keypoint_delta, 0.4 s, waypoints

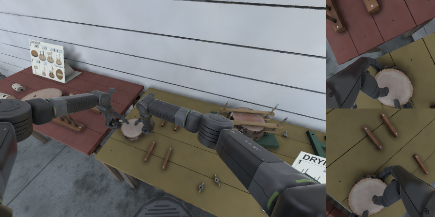R -128 626 433, -68 73 12, 72 69 -13, 58, tips 15 12 124, 24 84 125, 7 87 125, -10 40 66, -21 39 60. L -232 623 450, 68 72 -11, 71 -69 -13, 60, tips 15 -12 124, 24 -86 125, 6 -87 125, -10 -40 66, -21 -39 60. Base. Camera 685, 0 73 68, 100 0 0

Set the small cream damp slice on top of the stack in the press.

R494490500507503497485487501t500500500i500494500m500489500l500500500 L508490500491509500514488496t500500500i500509500m500512499r500501500l501500499 B500500500
